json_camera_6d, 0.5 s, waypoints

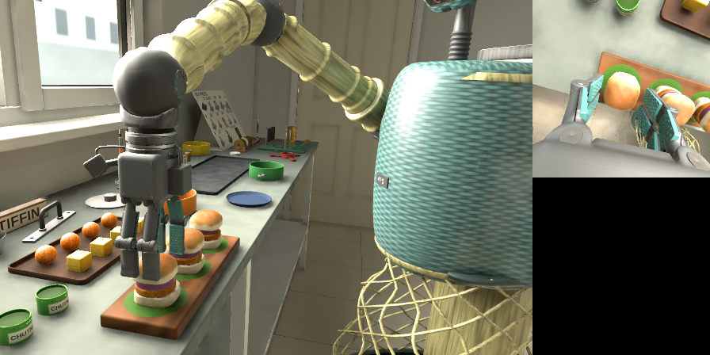R -154 107 537, -5 97 25, 20 -23 95, 67. Camera 331, 5 -97 -24
{"arm": {"position": [-0.154, 0.107, 0.537], "rotation": [-0.980, -0.092, 0.179, 0.195, -0.233, 0.953], "gripper": 0.067}}

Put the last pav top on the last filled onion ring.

{"arm": {"position": [-0.130, 0.039, 0.515], "rotation": [-0.980, -0.093, 0.178, 0.195, -0.233, 0.953], "gripper": 0.067}}
